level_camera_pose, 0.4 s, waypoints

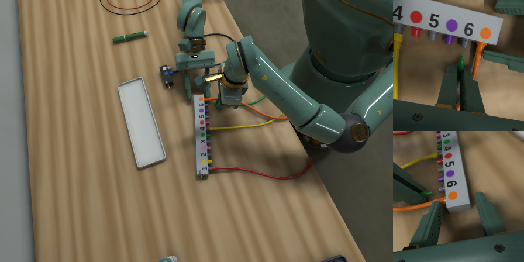R -67 657 388, 4 55 -83, -100 0 -4, 44. L -5 661 354, -27 96 -2, -3 1 100, 6. Camera 676, -10 92 38, 99 11 0
R483664347504555417400500496044 L499665339473596498497501600006

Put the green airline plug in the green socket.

R483660346504556417400500496052 L499661337473596498497501600000
